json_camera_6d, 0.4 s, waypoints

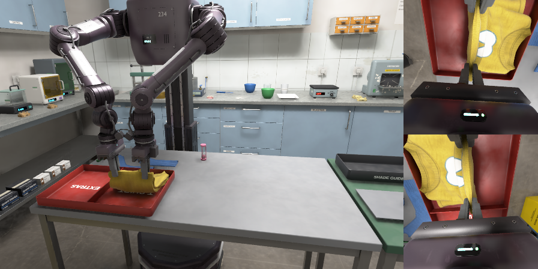R -315 139 923, 8 95 32, -18 33 -93, 7. L -201 144 902, -3 94 34, 18 -33 93, 8. Base. Camera 509, -2 -95 -32
{"right": {"position": [-0.315, 0.139, 0.923], "rotation": [0.981, -0.017, -0.195, -0.179, 0.326, -0.928], "gripper": 0.007}, "left": {"position": [-0.201, 0.144, 0.902], "rotation": [-0.983, -0.092, 0.156, 0.178, -0.326, 0.929], "gripper": 0.008}, "base": [0.000, 0.000, 0.000]}

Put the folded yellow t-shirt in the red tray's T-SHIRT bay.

{"right": {"position": [-0.319, 0.170, 0.907], "rotation": [0.981, -0.013, -0.194, -0.179, 0.320, -0.930], "gripper": 0.005}, "left": {"position": [-0.205, 0.175, 0.886], "rotation": [-0.983, -0.092, 0.157, 0.178, -0.325, 0.929], "gripper": 0.006}, "base": [0.000, 0.000, 0.000]}
